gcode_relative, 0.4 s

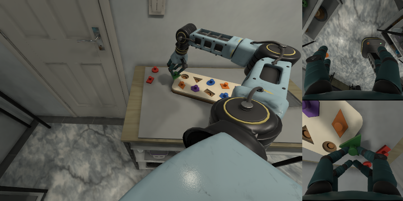R 433 -548 112, 15 -9 -98, 51 86 0, 12, tips 19 -13 131, 19 15 131, -19 8 129, -19 -7 129. L 381 421 247, 0 0 -100, 0 -100 0, 112, tips 19 66 131, 19 -66 131, -19 -66 131, -19 66 131. Base. Head -43 51. Camera 108 -52 551, 46 -43 -78, -68 -73 0

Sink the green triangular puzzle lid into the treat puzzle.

T1 G91 G1 X-55.2 Y-80.4 Z-7.5 A0.0 B0.2 C-2.8 S0.0
T2 G91 G1 X0.0 Y-0.4 Z0.2
